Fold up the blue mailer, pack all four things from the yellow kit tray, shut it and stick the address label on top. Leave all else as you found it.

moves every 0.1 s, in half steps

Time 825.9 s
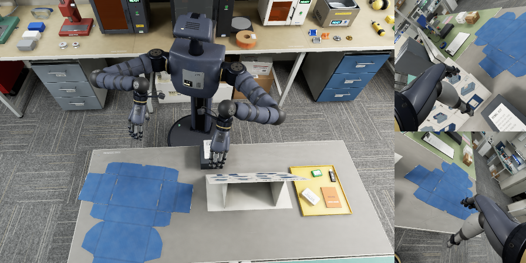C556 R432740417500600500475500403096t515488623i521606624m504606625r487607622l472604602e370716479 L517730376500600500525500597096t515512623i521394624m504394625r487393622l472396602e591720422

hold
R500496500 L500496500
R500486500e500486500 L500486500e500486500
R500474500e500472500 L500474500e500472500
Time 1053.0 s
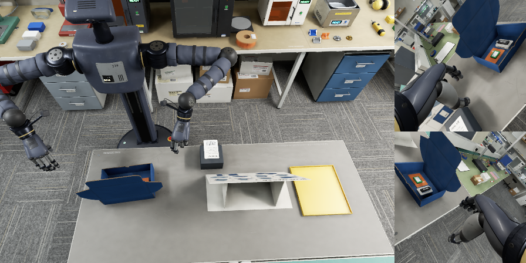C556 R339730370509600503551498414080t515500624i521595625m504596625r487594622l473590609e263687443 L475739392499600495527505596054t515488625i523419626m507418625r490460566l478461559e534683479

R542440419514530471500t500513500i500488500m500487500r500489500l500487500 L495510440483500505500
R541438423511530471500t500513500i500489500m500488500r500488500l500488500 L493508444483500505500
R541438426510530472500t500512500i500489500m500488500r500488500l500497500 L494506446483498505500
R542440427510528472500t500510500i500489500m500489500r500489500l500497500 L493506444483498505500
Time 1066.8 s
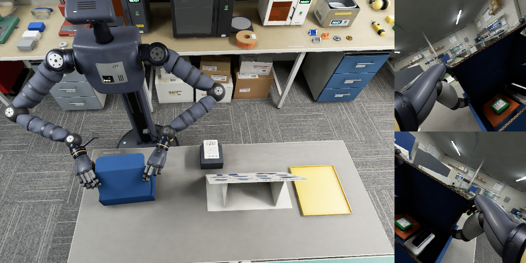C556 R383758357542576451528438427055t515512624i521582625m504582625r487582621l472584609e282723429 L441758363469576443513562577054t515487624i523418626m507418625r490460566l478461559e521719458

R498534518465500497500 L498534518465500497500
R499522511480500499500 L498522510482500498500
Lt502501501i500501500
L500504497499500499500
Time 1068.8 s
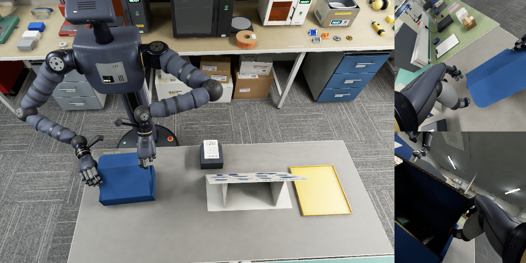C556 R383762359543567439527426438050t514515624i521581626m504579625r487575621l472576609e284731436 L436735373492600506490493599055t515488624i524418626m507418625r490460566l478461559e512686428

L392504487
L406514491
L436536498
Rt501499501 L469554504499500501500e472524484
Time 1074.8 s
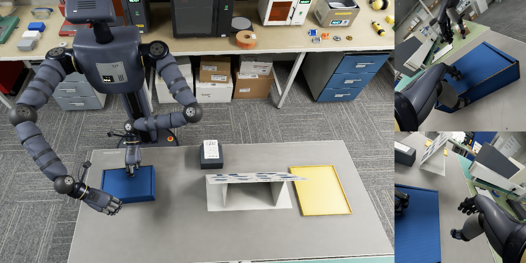C556 R406757332519598509590486460054t515512624i521581626m504581625r487582621l472584609e329680391 L415774378495597477490522597055t515488625i523418626m506417625r490460566l478461559e493711419

L497508503e507540523
R500500500 Le509562540
Le506570548
Le502570550
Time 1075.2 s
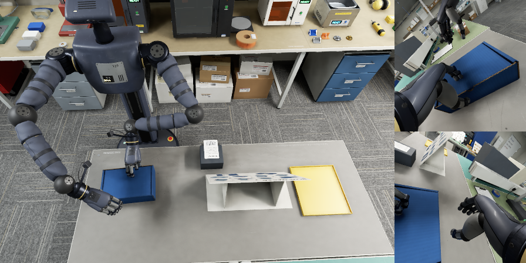C556 R406757332519598509590486460054t515512624i521581626m504581625r487582621l472584609e329680391 L415773378495597478490522597055t515488625i523418626m506417625r490460566l478461559e494721425

Lm501507501e496568552
Le492568553
Lm501507500e486566556
Le482564557
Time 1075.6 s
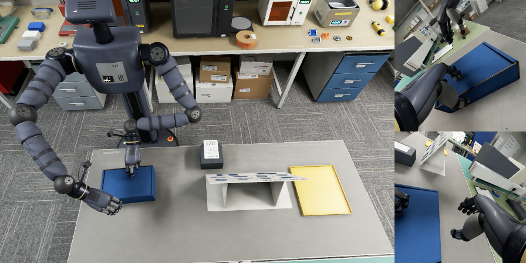C556 R406757332519598509590486460054t515512624i521581626m504581625r487582621l472584609e329681391 L415773378495597477490522597054t515488625i523418626m506418626r490460566l478461559e493735436

Le474562558
Le469560558
Le464558559
R497500500 L498508504t500498500i500502500m500507500e459554559
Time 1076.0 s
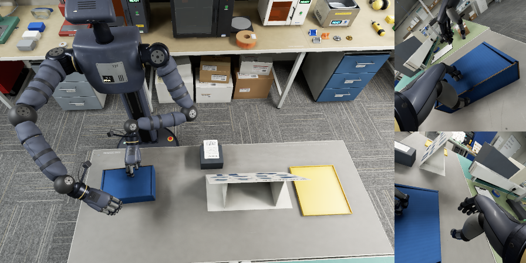C556 R406757332519598509590486460054t515512624i521581626m504581625r487582621l472584609e329681391 L415773378495597477490522597054t515488625i523418626m507419625r490460566l478461559e487747448

R474496518498500510500 L503480503t500489500i500511500m500512500e471530534
R444492542498498521500 L508442503500502500500t500494499i500503499m500504499
R428490557497498527500e455422516 L543426499487510501500t501483497i500508498m500507498r500500498l501500498
R426492561497496530500e459428521 L586442503476520503500t502473493i499513497m499512496r500500497
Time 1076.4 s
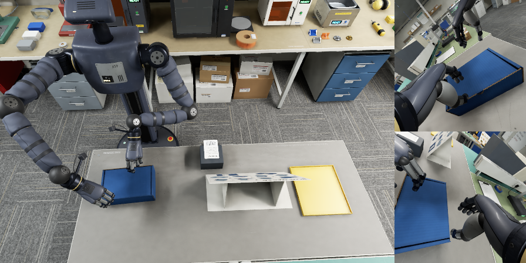C556 R393756341504600507592499461054t515512624i521581626m504581625r487582621l472584609e322669393 L421763378494596473495527596033t516475623i523427624m506427624r490460565l479461558e487749452

R429490562497496530500e472426523 L617458504469524504500t500499501i500504501m500504501r500500501l500500501
R433488560497496530500e485422525 L627462506466526504500t499508502i500498501m500497502
R453492540499498520500e495446518 L626466508464528502500t499513503i501496501m500495502r500500502
R478498514 L621468512464528502500
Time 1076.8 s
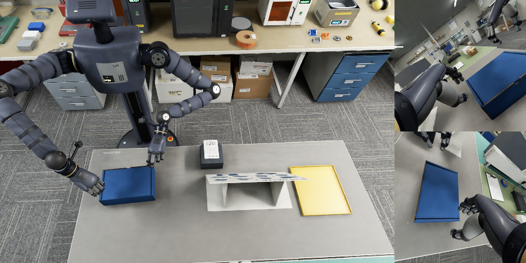C556 R381754351488599505592513462054t515512624i521581626m504581625r487582621l472584609e318655397 L447754379484586452512550586032t515476624i523429625m506429625r490460566l478461560e517730472

R493502501 L597480518471522504500m500501500e570396593
L571490522480514505500e537428574
L558496526483508505500e515460567
L555498528486506505500e499486574
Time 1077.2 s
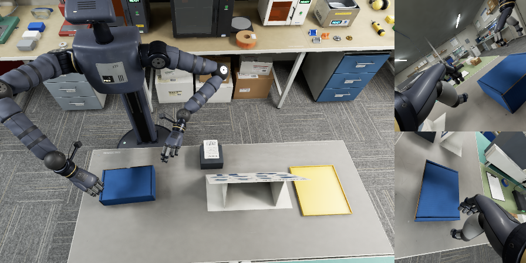C556 R380754351487599506592514463054t515512624i521581626m504581625r487582621l472584609e318655398 L462751383476577441519563575031t515476624i524430625m506430625r490460566l478461560e528713489

L551502535487504504500e481514587
L547504543488502505500e458540603
L547508546488500505500e438556610
L551508548488498505500e418564609
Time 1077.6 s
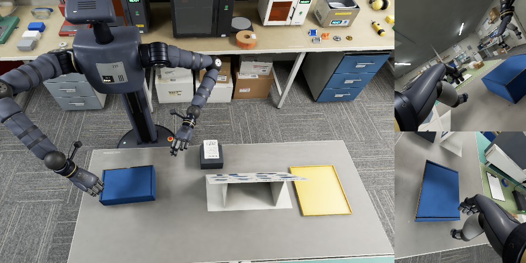C556 R381754351487599506592514463054t515512624i521581626m504581625r487582621l472584609e318655398 L473752392472571435518570569031t515476624i524430625m506430625r490460566l478461560e520720510

L563510564485498508500e387574613
L578514583482496510500e363572611
L585514593481496512500
L586514595478498512500
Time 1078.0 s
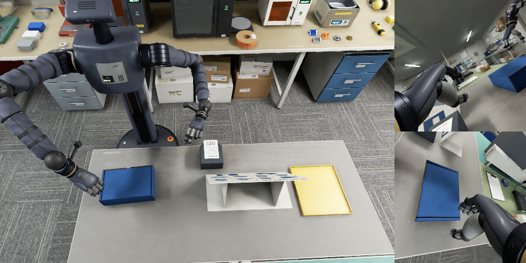C556 R380754351487599505592514463054t515512624i521581626m504581625r487582621l472584609e318655398 L489754410469560426511579560031t515476624i524430625m506430625r490460566l478461560e495733533

L586514592478498512500
L583514589480498513500
L583516589480500513500
L582520585478500512500
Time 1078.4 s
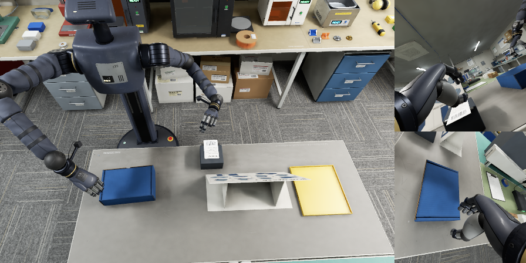C556 R381754351487599505592514463054t515512624i521581626m504581625r487582621l472584609e318655398 L507757429465546418503588548031t515476624i524430625m506430625r490460566l478461560e481737538

L569540562482498510500
L551564532488500508500
L527580500493500504500e511538447
L511580479e508538444
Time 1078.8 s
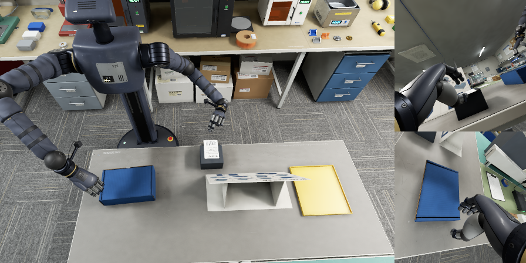C556 R381754351487599505592514463054t515512624i521581626m504581625r487582621l472584609e318655398 L516771435464537414498592540031t515476624i524430625m506430625r490460566l478461560e482743531

L501552480e506524462
L500520492
L499502499
hold
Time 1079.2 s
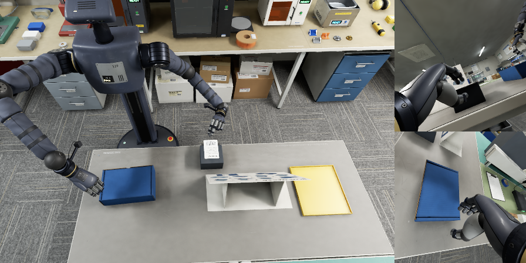C556 R381754351487599505592514463054t515512624i521581626m504581625r487582621l472584609e318655398 L516775433464537414498592540031t515476624i524430625m506430625r490460566l478461560e482746526

hold
hold
hold
hold
L497498500
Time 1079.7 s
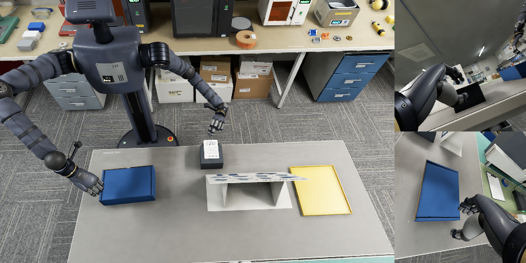C556 R381754351487599505592514463054t515512624i521581626m504581625r487582621l472584609e318655398 L516775433464537414498591540031t515476624i524430625m506430625r490460566l478461560e482746526

hold
L500500500
hold
L502500490t500496500i500504500m500505500
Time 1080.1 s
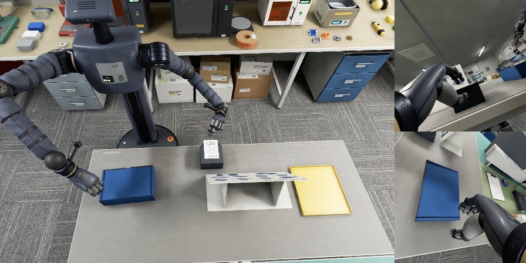C556 R381754351487599505592514463054t515512624i521581626m504581625r487582621l472584609e318655398 L516775433464537414498591540031t515476624i524430625m506430625r490460566l478461560e482746526

L502500469
L502500455i500504500m500505500
L501500453t500497500i500504500m500505500
L501500459t500497500i500504500m500505500
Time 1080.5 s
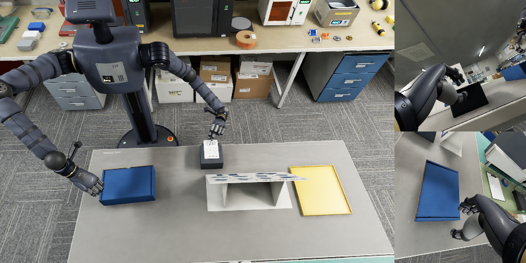C556 R381754351487599505592514463054t515512624i521581626m504581625r487582621l472584609e318655398 L517775424464537414498591540021t515472624i524435625m506437625r490460566l478461560e484748522

L503498465i500504500m500505500
L501500475t500497500i500504500m500505500
L499500484t500497500i500504500m500505500
Lt500497500i500504500m500505500
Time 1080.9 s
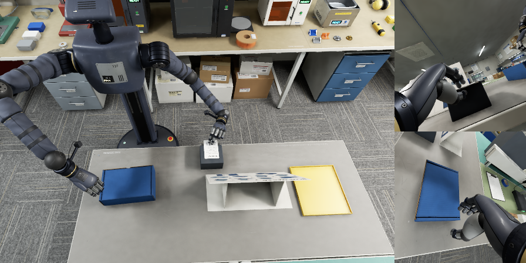C556 R381754351487599505592514463054t515512624i521581626m504581625r487582621l472584609e318655398 L517775419464537414498591540013t515469624i524439625m506442625r490460566l478461560e486749518

Lt500497500i500504500m500505500
Lt499497500i500504500m500500499
Lt499496500i500504500m500499499
Lt500496500i500504500
